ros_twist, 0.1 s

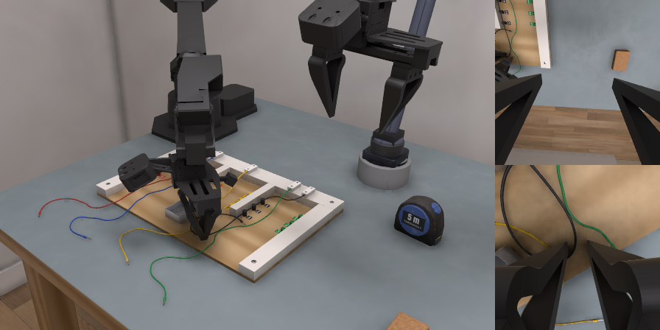R 385 -128 18, 1 1 -100, 53 85 1, 18. L 335 96 259, 4 -4 -100, 2 100 -4, 66. Camera 838 349 478, -68 -57 -46, -64 77 1

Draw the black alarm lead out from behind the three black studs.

right_twist: {linear: {x: -0.009, y: -0.017, z: 0.000}, angular: {x: -0.02, y: 0.03, z: -0.04}}
right_gripper: {position: 0.001}
left_twist: {linear: {x: 0.000, y: 0.000, z: 0.000}, angular: {x: 0.00, y: 0.00, z: 0.00}}
left_gripper: {position: 0.066}
